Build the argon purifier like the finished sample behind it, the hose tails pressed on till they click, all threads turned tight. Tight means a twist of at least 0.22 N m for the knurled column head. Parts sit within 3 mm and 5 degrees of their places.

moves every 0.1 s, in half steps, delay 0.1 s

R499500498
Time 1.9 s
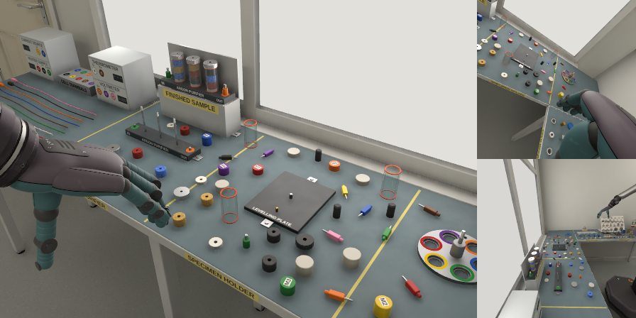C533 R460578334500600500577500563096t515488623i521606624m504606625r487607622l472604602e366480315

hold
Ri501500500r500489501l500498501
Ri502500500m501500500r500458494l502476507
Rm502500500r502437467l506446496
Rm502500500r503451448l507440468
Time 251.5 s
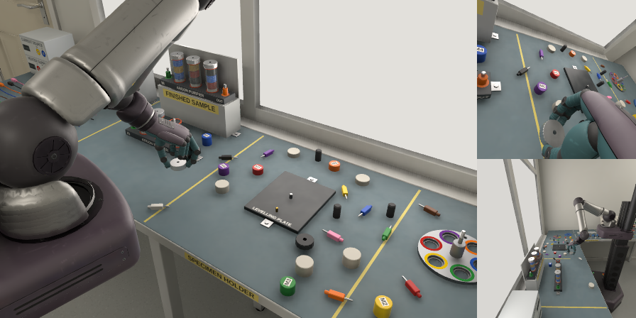C533 R456643473500600500597500523035t515521624i524571626m506572625r490541557l478541552e480530426

R483452592500448500500
R483456599502448499500r499501499l500501499
R483456599502448499500
R483458599502448499500
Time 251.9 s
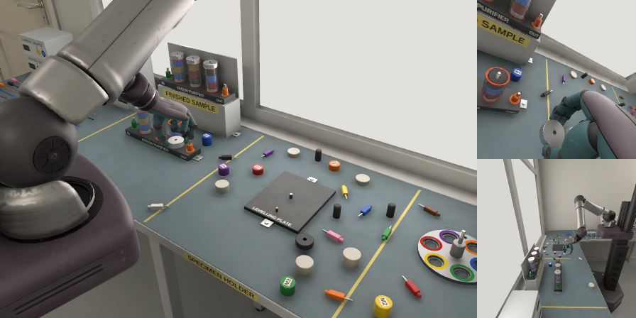C533 R454637488500600500587500549035t515521624i524571626m506572625r490542556l478542551e479527425

R483456599502448499500
R483458599502448499500e504510503
R483458599503448501500
R485472591501452502500
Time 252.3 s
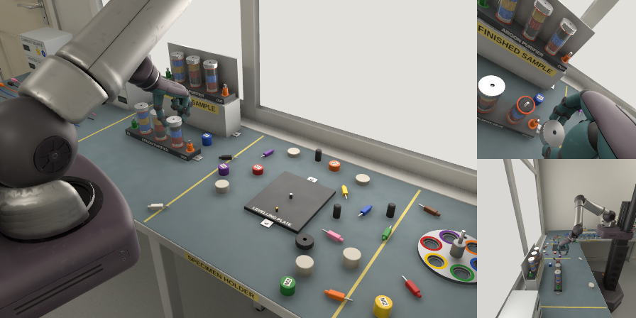C533 R451630505500600500570500572035t515521624i524571626m506572625r489542556l478542551e478528426

R489492582501456502500
R490516560500468500500
R494534538502480499500
R496536518
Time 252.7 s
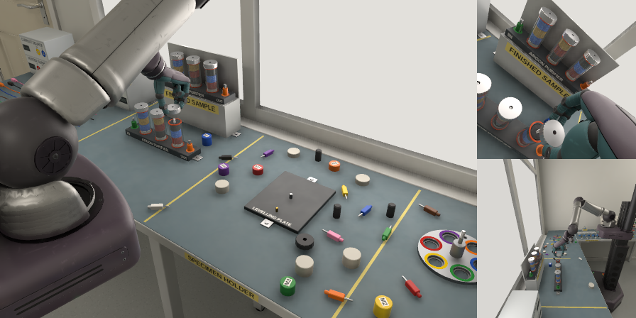C533 R449631516500600499554501584035t515521624i524571626m506572625r489542556l478542551e479533428

R498526505
hold
hold
hold
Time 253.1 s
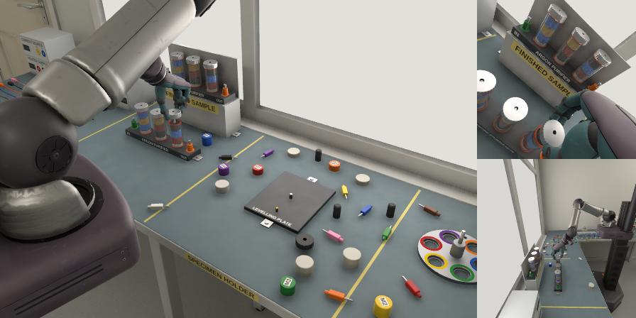C533 R449635517500600500553500585035t515521624i524571626m506572625r489542556l478542551e478535430

hold
R498500497
R497504499
R497508499
R497510499
R499512498
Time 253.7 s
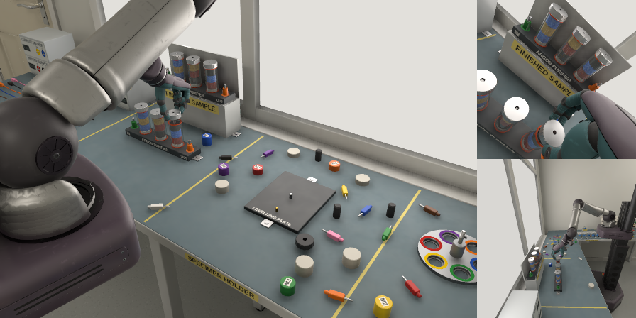C533 R449636517500600500553500585035t515521624i524571626m506572625r489542556l478542551e478536430

R501512497
R501512497
R500512496
R498510497
